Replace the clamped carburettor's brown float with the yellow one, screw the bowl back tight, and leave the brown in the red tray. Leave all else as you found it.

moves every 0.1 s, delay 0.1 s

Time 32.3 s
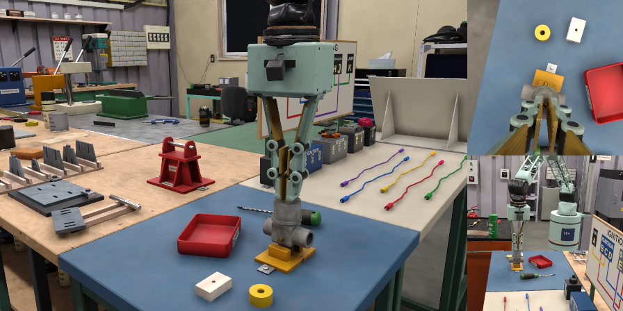C514 R521556409500600500413500548007e426409379

R500501500500457500500
R500501500500457500500
R500501500500456500500
R500501500500456500500
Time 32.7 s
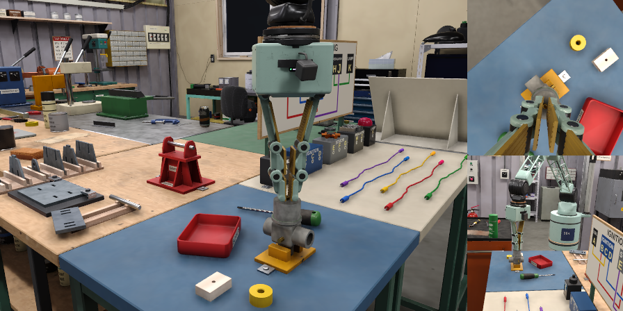C514 R521556409500600500401500489007e426409380

R500501500500457500500
R500501500500457500500
R500501500500457500500
R500501500500456500500
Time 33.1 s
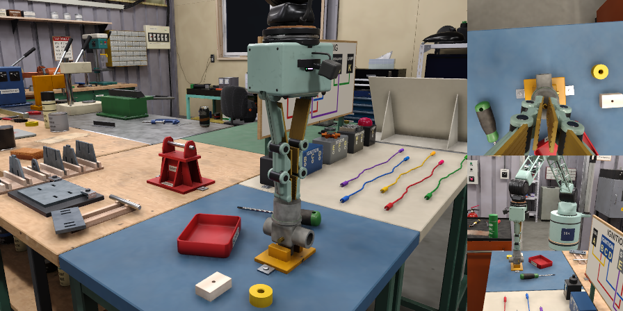C514 R521556409500600500426500433007e426409380

R500501500500457500500
R500501500500457500500
R500501500500457500500
R500501500500457500500
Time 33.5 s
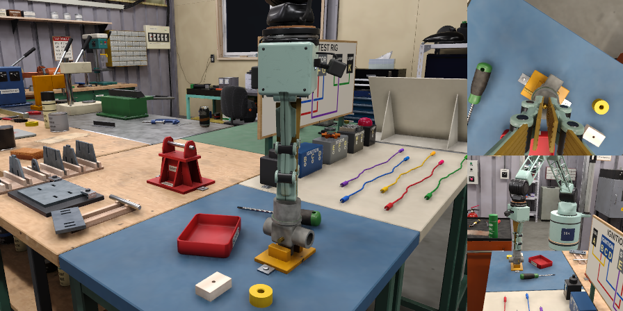C514 R521556409500600500479500402007e426409380

R500501500500469500500
R500501500500485500500
hold
hold
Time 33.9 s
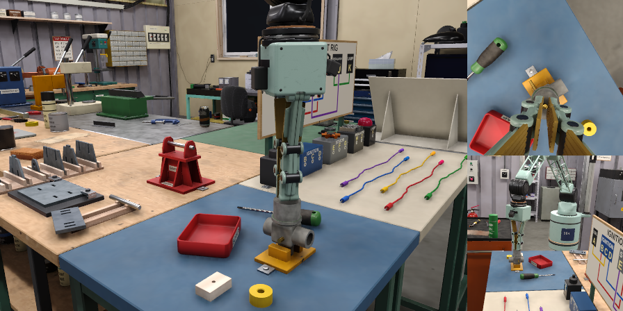C514 R521556409500600500515500401007e426409380

R500501500500501500508
hold
hold
hold
R500500500500501500500
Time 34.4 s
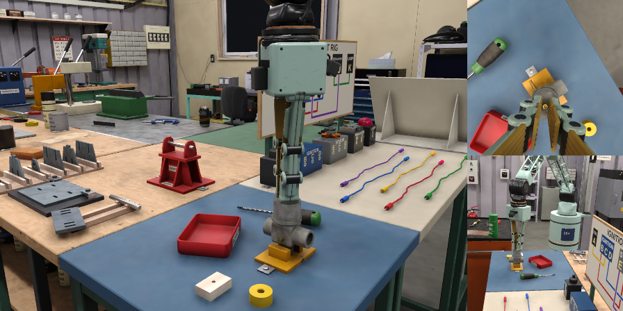C514 R521557409500600500515500401016e426409380

R500499500500513500500
R500499500500529500500
R500499500500540500500
R500500500500544500500
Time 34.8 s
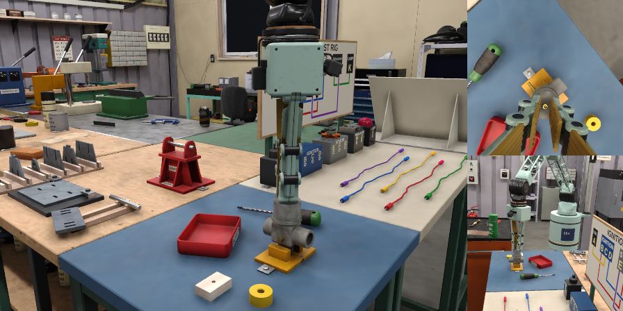C514 R521556409500600500496500400015e426409380

R500500500500544500500
R500500500500544500500
R500500500500543500500
R500500500500543500500
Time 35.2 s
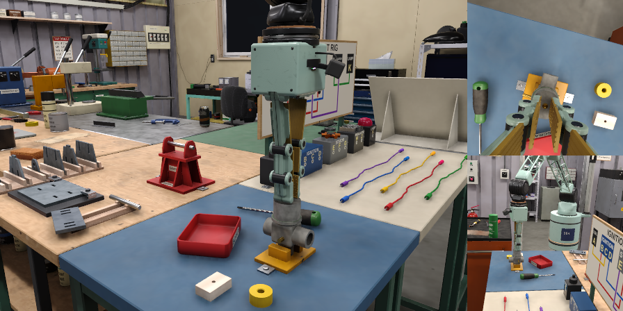C514 R521556409500600500432500426015e426409380

R500500500500543500500
R500500500500543500500
R500500500500544500500
R500500500500544500500
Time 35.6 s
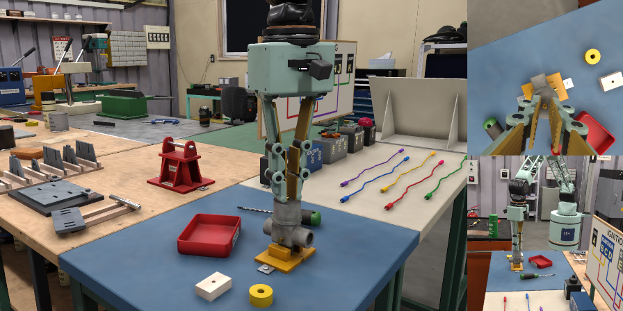C514 R521556409500600500404500471015e426409379

R500500500500543500500
R500500500500543500500
R500500500500543500500
R500500500500544500500
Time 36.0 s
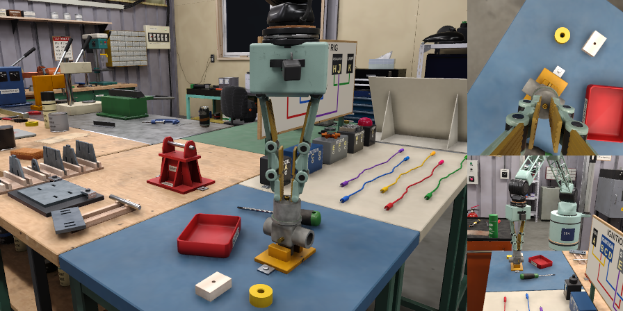C514 R521556409500600500406500533015e426409379

R500500500500544500500
R500500500500544500500
R500500500500543500500
R500500500500543500500
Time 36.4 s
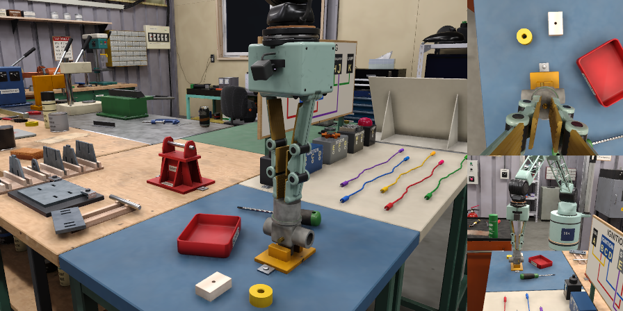C514 R521556409500600500449500586015e426409379

R500500500500543500500
R500500500500543500500
R500500500500543500500
R500500500500544500500
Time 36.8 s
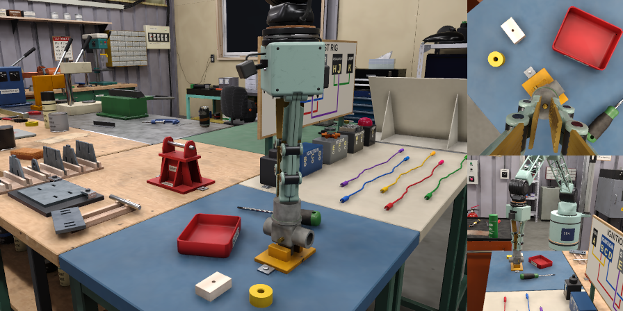C514 R521556409500600500508500600015e426409379

R500500500500544500500
R500500500500543500500
R500500500500543500500
R500500500500544500500
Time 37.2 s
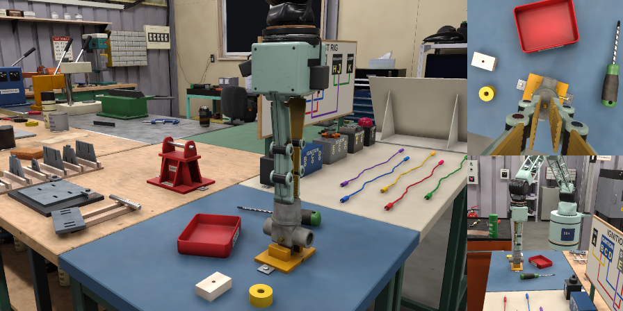C514 R521556409500600500559500581015e426409379

R500500500500543500500
R500500500500543500500
R500500500500543500500
R500500500500544500500
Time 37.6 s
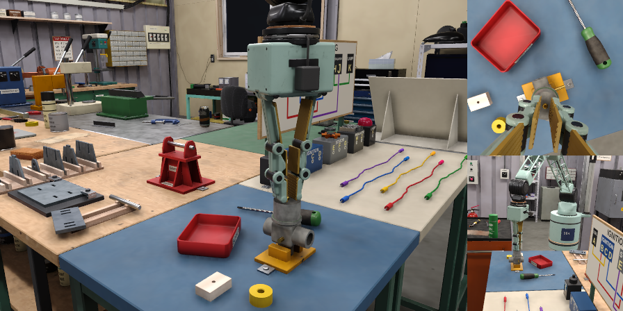C514 R521556409500600500595500531015e426409380

R500500500500544500500
R500500500500544500500
R500500500500543500500
R500500500500543500500
